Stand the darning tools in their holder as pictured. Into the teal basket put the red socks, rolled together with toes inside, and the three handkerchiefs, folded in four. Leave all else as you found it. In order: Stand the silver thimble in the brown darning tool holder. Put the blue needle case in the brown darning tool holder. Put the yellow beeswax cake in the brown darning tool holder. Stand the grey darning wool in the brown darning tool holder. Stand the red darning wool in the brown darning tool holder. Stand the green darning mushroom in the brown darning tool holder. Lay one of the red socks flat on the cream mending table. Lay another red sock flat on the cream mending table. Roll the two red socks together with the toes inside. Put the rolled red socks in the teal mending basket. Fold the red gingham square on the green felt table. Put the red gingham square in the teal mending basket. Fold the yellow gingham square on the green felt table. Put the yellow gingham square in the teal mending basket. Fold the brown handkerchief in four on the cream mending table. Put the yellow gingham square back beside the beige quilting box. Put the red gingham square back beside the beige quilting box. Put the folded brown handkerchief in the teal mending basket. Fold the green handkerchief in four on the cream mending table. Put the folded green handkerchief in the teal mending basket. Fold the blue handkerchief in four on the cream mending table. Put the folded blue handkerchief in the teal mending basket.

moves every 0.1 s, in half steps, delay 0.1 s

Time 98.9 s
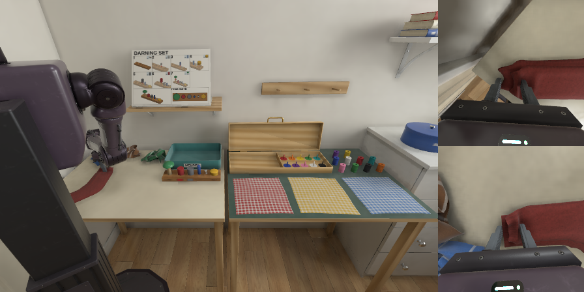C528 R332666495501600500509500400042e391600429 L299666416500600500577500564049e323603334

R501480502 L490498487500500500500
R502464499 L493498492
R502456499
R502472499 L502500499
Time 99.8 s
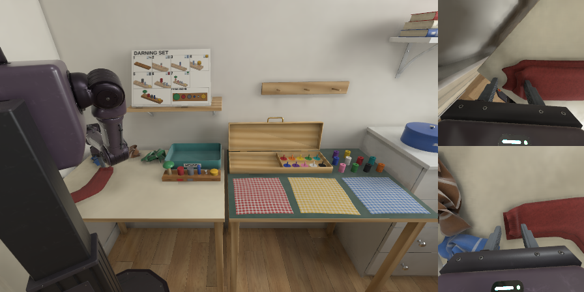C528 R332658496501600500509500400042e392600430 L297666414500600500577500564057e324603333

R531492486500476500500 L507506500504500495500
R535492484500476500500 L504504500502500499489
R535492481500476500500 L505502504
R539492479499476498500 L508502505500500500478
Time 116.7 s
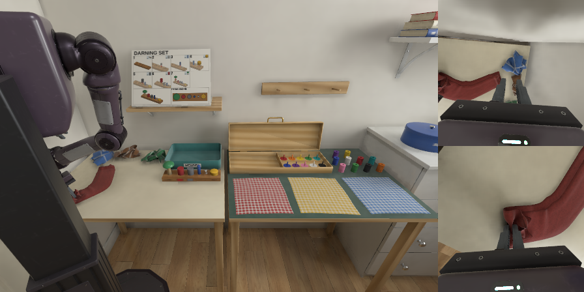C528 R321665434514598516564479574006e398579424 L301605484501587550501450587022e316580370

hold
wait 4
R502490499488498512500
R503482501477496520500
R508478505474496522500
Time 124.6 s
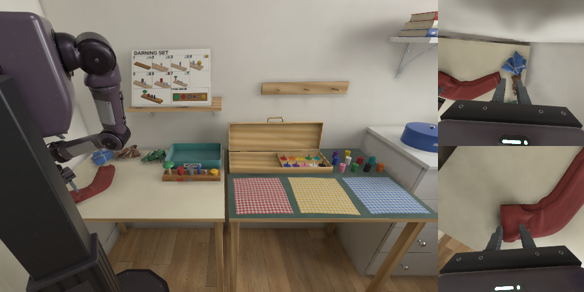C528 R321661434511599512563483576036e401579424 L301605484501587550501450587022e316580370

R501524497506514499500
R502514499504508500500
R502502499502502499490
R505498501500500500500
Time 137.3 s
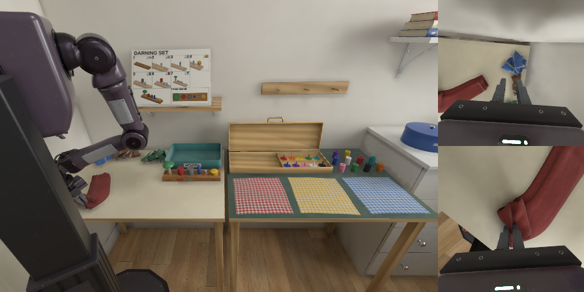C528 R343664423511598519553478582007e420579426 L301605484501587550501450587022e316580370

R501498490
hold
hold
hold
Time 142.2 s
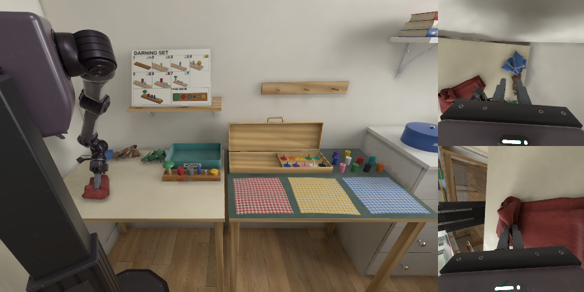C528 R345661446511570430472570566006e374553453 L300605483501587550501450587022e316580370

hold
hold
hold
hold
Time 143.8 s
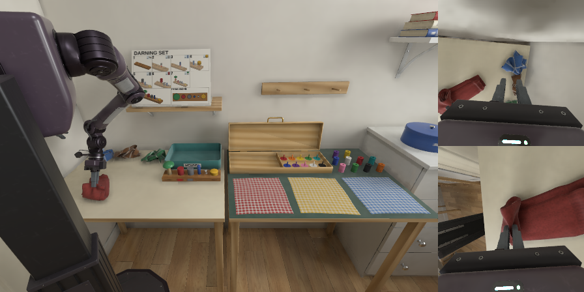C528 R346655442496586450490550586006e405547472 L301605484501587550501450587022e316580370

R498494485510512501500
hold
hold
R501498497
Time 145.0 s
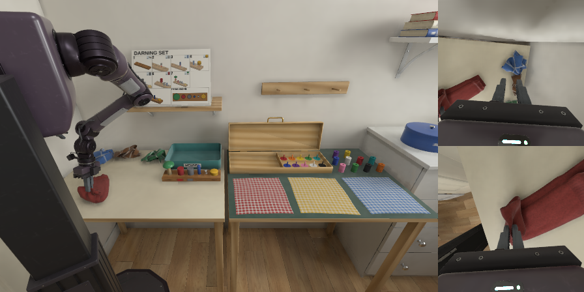C528 R345655434491597478514523596006e413550471 L301605484501587550501450587022e316580370

R497512479518514494500
R498512485514508496500
R500512493
R500512496
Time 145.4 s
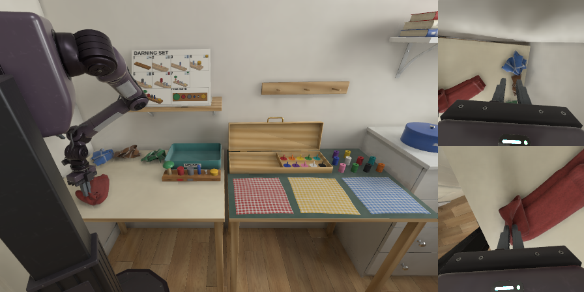C528 R344657430493599491523510597006e409553468 L301605484501587550501450587022e316580370

hold
hold
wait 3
R500500500
hold
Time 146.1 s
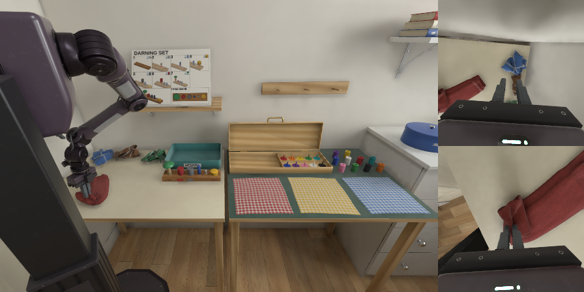C528 R344658430494599491523510597006e408554467 L301605484501587550501450587022e316580370

hold
R500500496502502499500
R498502489507508496500
R498504480514516492500
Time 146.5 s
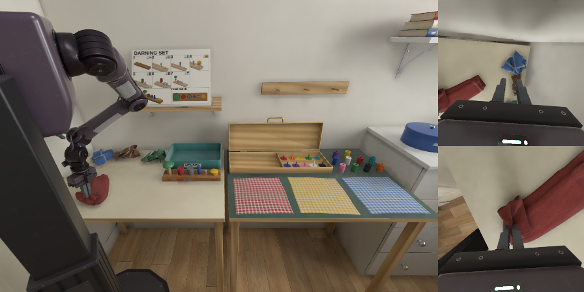C528 R344659430494599491524510597006e408554467 L301605484501587550501450587022e316580370

R497508476519520489500e459522473
R498512473521522488500e452524466
R496514474521524488500
R496512477520522491500
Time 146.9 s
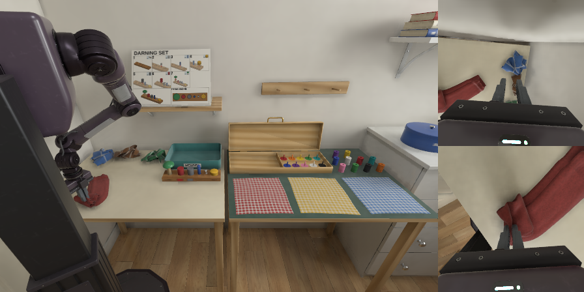C528 R344661425501600504537496593006e400559461 L301605484501587550501450587022e316580370

R497510479517520493500
R497510483513518495514
R497506488507510496511
R497500488503504498523
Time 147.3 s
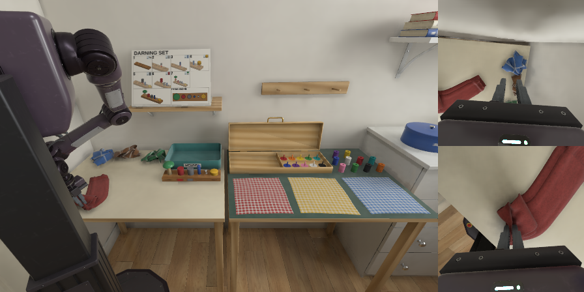C528 R342663421508598515551483585006e393565452 L301605483501587550501450587022e316579370

R496500489
R495500487500500500532
R495498487
R495496487
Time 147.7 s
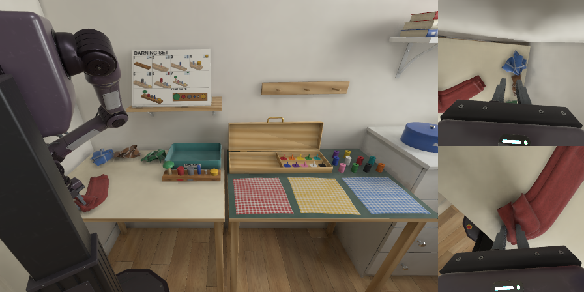C528 R341664419510598516552481583026e391566449 L301605484501587550501450587022e316579370

hold
R499496498
R499486498
R500474496
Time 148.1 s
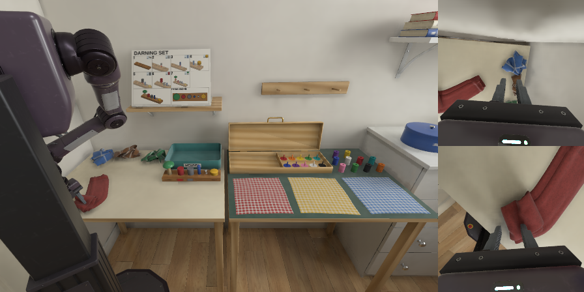C528 R340663417510598516552481583041e390566448 L301605484501587550501450587022e316579370

R501462497
R502458499
R502472499
R502490499
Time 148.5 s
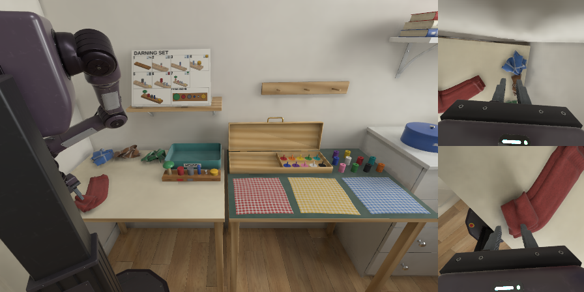C528 R340656417509598516552481584041e391566449 L301605484501587550501450587022e316579370

hold
hold
hold
R499498498
R493496500500498500500
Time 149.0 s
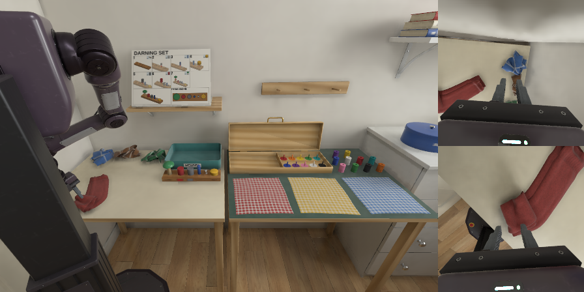C528 R340655417510598516552481583041e391566449 L301605484501587550501450587022e316579370

R486496504498494501500
R478494506497490502500e500502500
R471492510497488502500e504506495
R467492515497486502500e503506494
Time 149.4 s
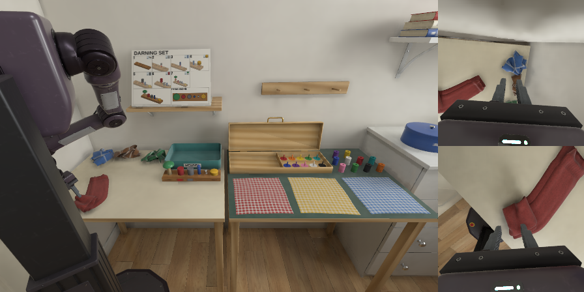C528 R337654418508598515548483586041e390566449 L301605484501587550501450587022e316580370

R463490520495484503500e503504494
R461490525494482501500e502506492
R460490531494480501500e503508489
R462490534494478501500e504508491
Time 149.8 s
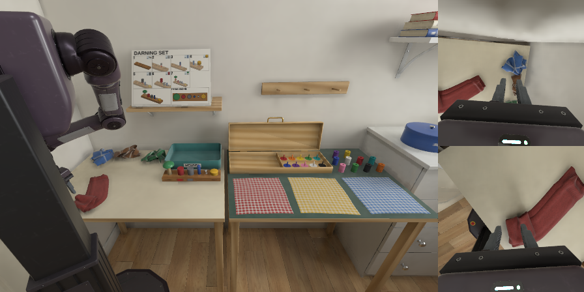C528 R329652422506599512538487592041e390567447 L301605484501587550501450587022e316580370

R467490538494476501500e506508490
R473492544494474501500e507508489
R479496547493474500500e506508487
R487500549492474498500e506510487
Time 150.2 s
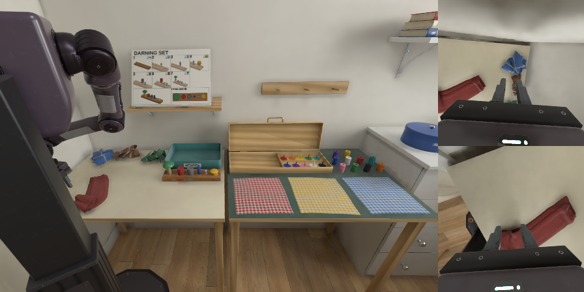C528 R321650431503600508521492598041e391569444 L300605484501587550501450587022e316580370

R494504550492472498500e506510487
R503506552493472500500e510508489
R507502559494474501500e513506495
R509498567495476503500e513504499
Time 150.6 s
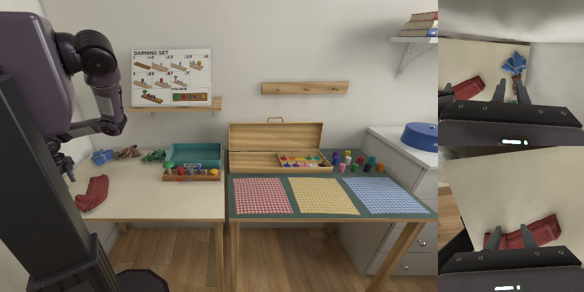C528 R319651442504600501500499600041e393571441 L300605484501587550501450587022e316580370

R513500569497478502500e512504500
R519502568497478502500e512504500
R523502563497478502500e512504500
R527502554498480501500e513502502
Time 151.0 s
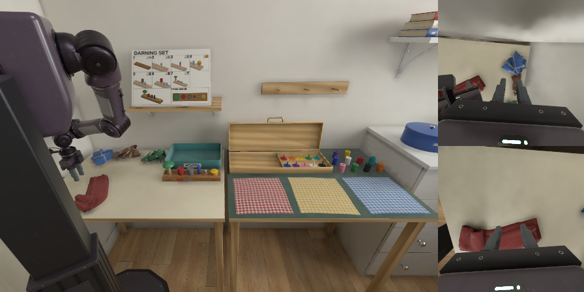C528 R321651458502600498483502599041e396573440 L301605484501587550501450587022e316580370

R527502547498484501500e510502501
R527502542498486501500e508502502
R525504534498488501500e507500500
R521504527500490500500e505500501
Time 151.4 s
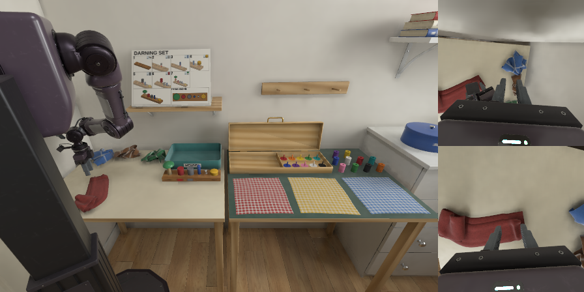C528 R327652469502600496470505595041e398573440 L301605484501587550501450587022e316580370

R516502519500492500500e504500502
R512500512e501500502
R508498505500498500500
R503498501
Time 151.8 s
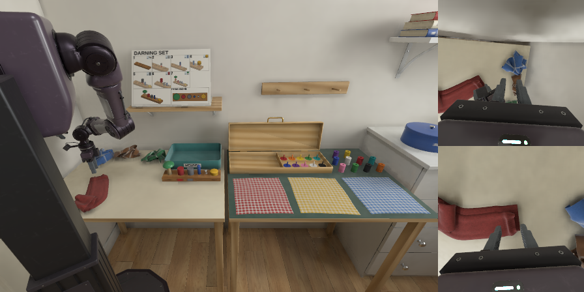C528 R331653474502600495465505593041e400574439 L301605484501587550501450587022e316580370

hold
hold
R502512499
R502524499
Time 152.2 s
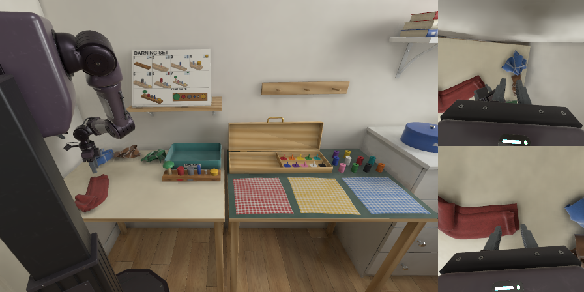C528 R331654474502600495464505593041e400574440 L301605484501587550501450587022e316580370

R502528499500498500500
R502528499
R501530497
R501530497
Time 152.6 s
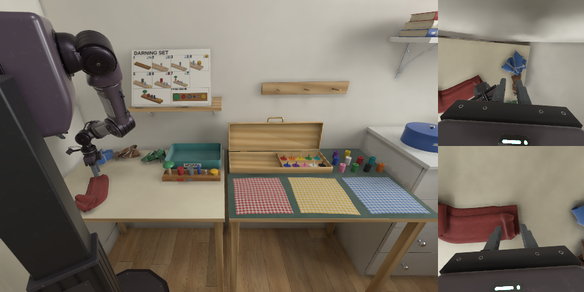C528 R331660474502600495464506593041e400573441 L301605484501587550501450587022e316580370

R501528497501498502500
R502526499
R502516499
R501504497500500500490
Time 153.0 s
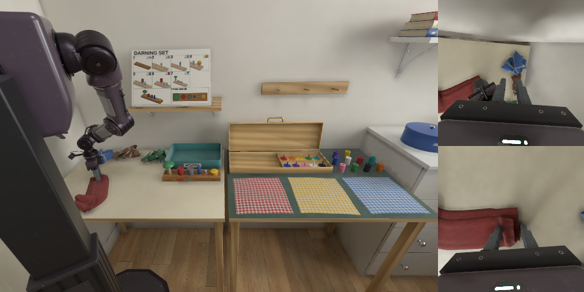C528 R331667474502600495463505593041e398572443 L301605484501587550501450587022e316580370

R505500492
R506500490500500500480
R506502487
R506502487500500500484
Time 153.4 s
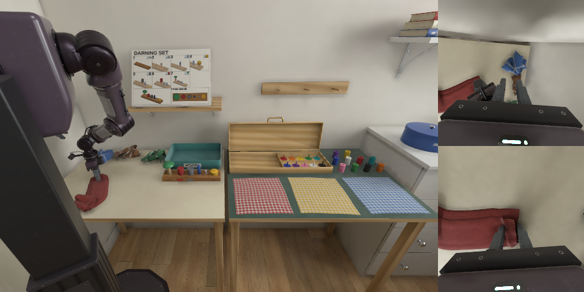C528 R331667473502600495463505593022e399572442 L301605484501587550501450587022e316580370

R508502486
R508502486500500500494
R506502487500500500494
hold
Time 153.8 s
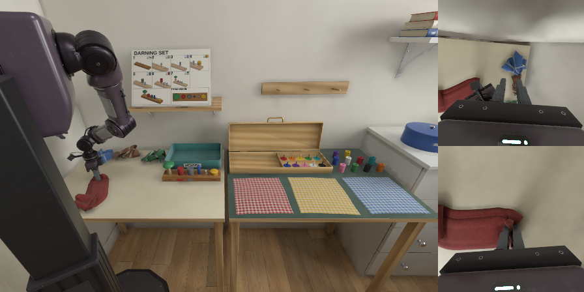C528 R332666471502600495462505592007e400573441 L301605484501587550501450587022e316580370

hold
R504502495
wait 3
R504500495502502499500
R505492492505508501500
R506480487511512503500
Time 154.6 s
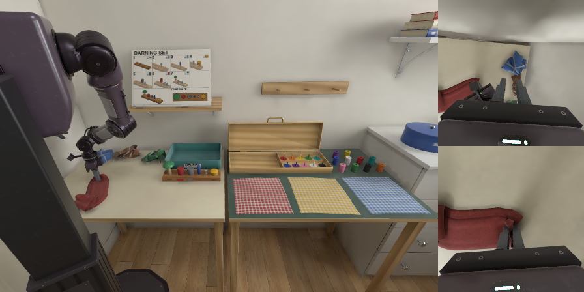C528 R332666471502600495463505593007e401574441 L301605484501587550501450587022e316580370

R509466481514516504500
R512460477512516505500
R507472484
hold
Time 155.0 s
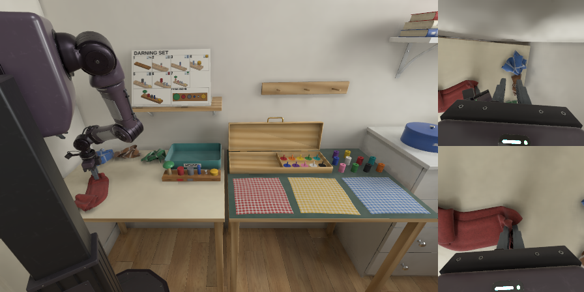C528 R334660467499600504473496596007e411577436 L301605484501587550501450587022e316580370

R499498498500500500493
hold
hold
hold
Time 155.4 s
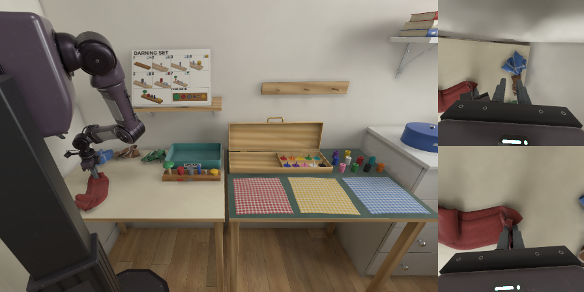C528 R334659467498600504474495596007e411577435 L301605484501587550501450587022e316580370

hold
hold
hold
R508476482507508500500
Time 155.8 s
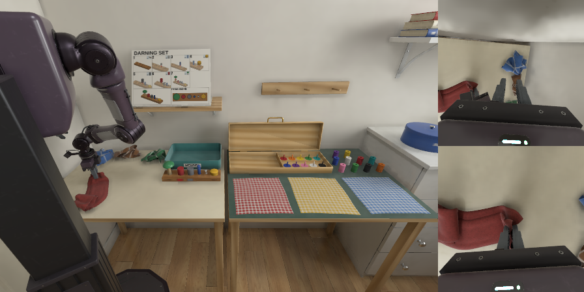C528 R334659466498600504474495596006e411577435 L301605484501587550501450587022e316580370

R515454463513514502500
R521446448514516504500
R522446443513518502500
R524450439513518502500
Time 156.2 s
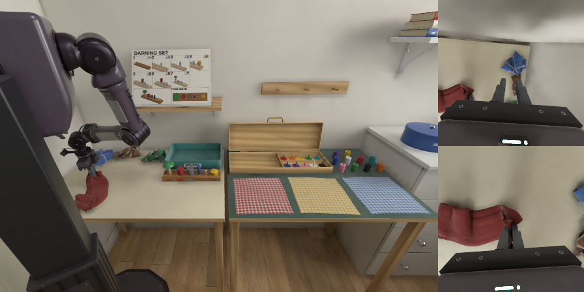C528 R337651460497599512482488598006e419578430 L301605484501587550501450587022e316580370

R526456438514516501500
R527462435514516501500
R526468434513516499500
R521476429513516499500
